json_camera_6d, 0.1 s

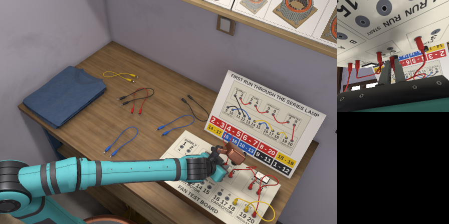R 214 209 1216, 59 10 80, -61 -59 52, 10. Camera 1153, -1 -66 -75
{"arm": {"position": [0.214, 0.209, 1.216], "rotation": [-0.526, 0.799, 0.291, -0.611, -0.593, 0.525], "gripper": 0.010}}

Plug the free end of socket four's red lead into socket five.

{"arm": {"position": [0.215, 0.210, 1.219], "rotation": [-0.526, 0.799, 0.290, -0.611, -0.593, 0.525], "gripper": 0.008}}
